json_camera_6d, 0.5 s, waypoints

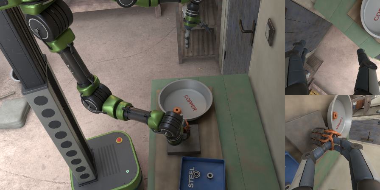R 172 144 1315, 32 -15 94, 8 -98 -18, 3, tips 0 -11 146, 12 10 147, -12 9 147. L 298 -308 1581, 40 62 68, -79 60 -8, 126, tips 0 75 145, 12 -74 147, -12 -74 147. Base. Camera 1232, -14 -68 -72
{"right": {"position": [0.172, 0.144, 1.315], "rotation": [-0.943, -0.133, 0.304, 0.079, -0.980, -0.182], "gripper": 0.003, "thumb": [0.000, -0.011, 0.146], "index": [0.012, 0.010, 0.147], "middle": [-0.012, 0.009, 0.147]}, "left": {"position": [0.298, -0.308, 1.581], "rotation": [0.456, 0.507, -0.731, -0.794, 0.603, -0.077], "gripper": 0.126, "thumb": [0.000, 0.075, 0.145], "index": [0.012, -0.074, 0.147], "middle": [-0.012, -0.074, 0.147]}, "base": [0.000, 0.000, 0.000]}

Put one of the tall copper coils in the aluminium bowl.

{"right": {"position": [0.173, 0.144, 1.317], "rotation": [-0.943, -0.132, 0.305, 0.078, -0.980, -0.183], "gripper": 0.000, "thumb": [0.000, 0.011, 0.134], "index": [0.012, -0.008, 0.139], "middle": [-0.012, -0.007, 0.139]}, "left": {"position": [0.299, -0.308, 1.582], "rotation": [0.456, 0.507, -0.731, -0.794, 0.602, -0.077], "gripper": 0.126, "thumb": [0.000, 0.075, 0.145], "index": [0.012, -0.074, 0.147], "middle": [-0.012, -0.074, 0.147]}, "base": [0.000, 0.000, 0.000]}
